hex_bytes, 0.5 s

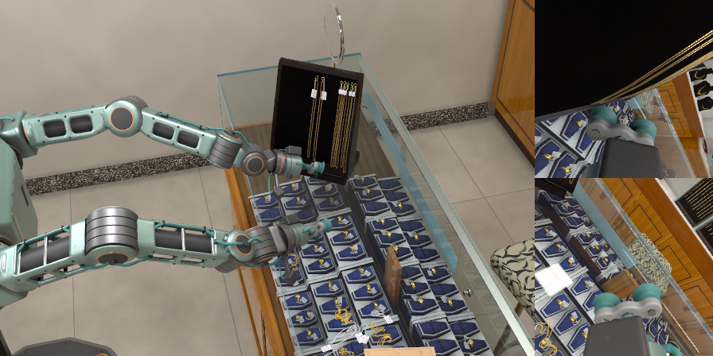R 70 1238 1224, 74 35 57, 57 -77 -27, 40. L 85 1285 1493, 93 33 16, 36 -72 -60, 40. Camera 1350, -3 66 75, 100 4 0

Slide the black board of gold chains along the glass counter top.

7FE8017FE8018017FF0009DE6968738308357E4000
